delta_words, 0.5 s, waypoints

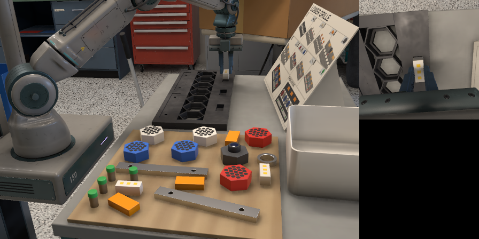R 144 393 1290, 1 100 0, 99 -1 -17, 19. Camera 1276, -2 41 91, 100 5 0

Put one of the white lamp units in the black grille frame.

R left 2 down 16 near 2 cw 1 close 18
